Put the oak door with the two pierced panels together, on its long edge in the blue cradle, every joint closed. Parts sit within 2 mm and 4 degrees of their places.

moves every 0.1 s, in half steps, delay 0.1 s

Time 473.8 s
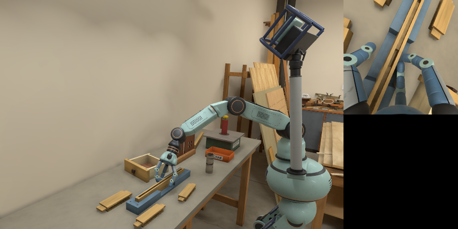C512 R489637516464579450418500558042t500436646i510506647m490506647e587548562

R510420558502500499500
R537432580
R559450596502500499500
R571464603
R576470603501500497500
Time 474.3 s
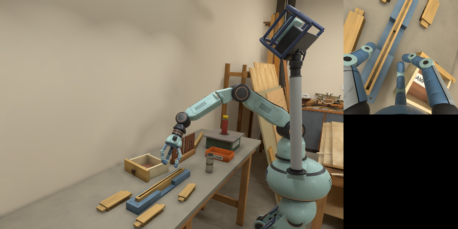C512 R498620536464579451419499558042t500436646i510506647m490506647e595531571

R576474603
R577476604503500496500
R579476603
R579476603
R579478605
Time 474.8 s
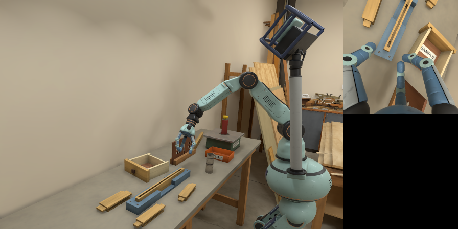C512 R518613564464580452419499559042t500436646i510506647m490506647e610514584

R579480605503498496500
R577480604
R575480601503500496500
R565482586
R550486566
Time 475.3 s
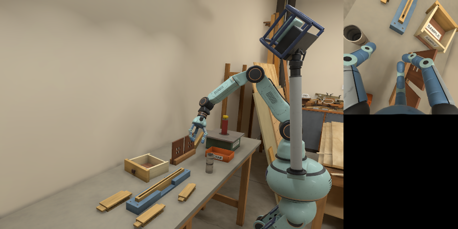C512 R539607593465581453419500559042t500436646i510506647m490506647e624505594

R528494537
hold
R500502500502500499500
R498502501502500499500
R500500500
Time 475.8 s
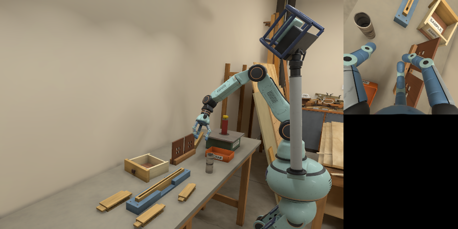C512 R544606599466582453419500559042t500436646i510506647m490506647e628503597

R500500500
B500501500
B499503500
B499506500
B498508500
B497511500
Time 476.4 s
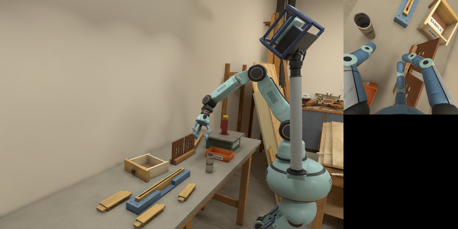C512 R543606598466582453419500558042t500436646i510506647m490506647e628503595

B497513500
B497515500
B496517500
B495519500
B495521500
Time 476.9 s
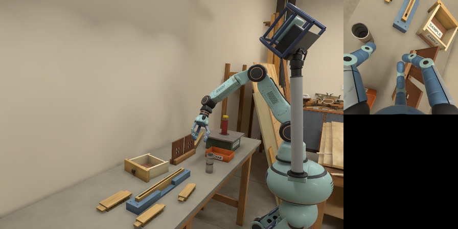C512 R541606591466582453419500558042t500436646i510506647m490506647e625503588

B495524500
B495526500
B494527499
B493528499
B493530500
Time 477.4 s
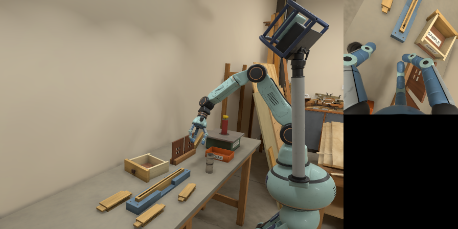C512 R535606578466582453419500559042t500436646i510506647m490506647e620503576

B493532500
B492533500
B492535500
B492536500
B492537500
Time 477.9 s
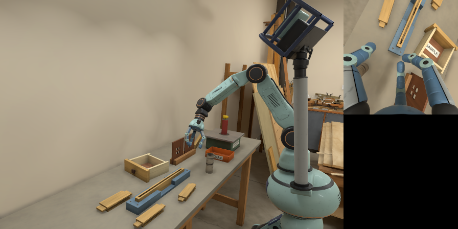C512 R529606562466582453419500559042t500436646i510506647m490506647e613503559

B491537500
B491538500
B491539499
B491540499
B491540500
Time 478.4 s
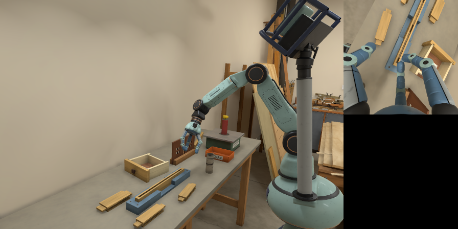C512 R522606542466582453419500559042t500436646i510506647m490506647e606503539

B491539500
B491540500
B491540500
B491540500
B491539500
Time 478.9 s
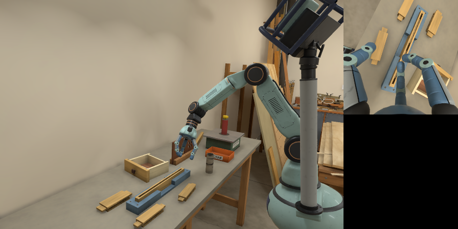C512 R513606521466582453419500559042t500436646i510506647m490506647e597503518

B491539499
B491538499
B491537500
B492536500
B492535500
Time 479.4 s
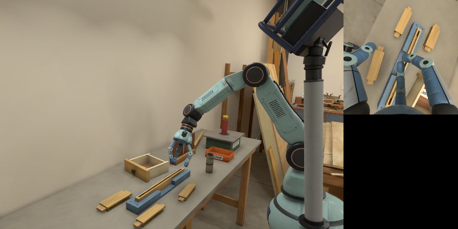C512 R505606501466582454419500559042t500436646i510506647m490506647e590503498

B492534500
B492533500
B493531500
B493530500
B494528500
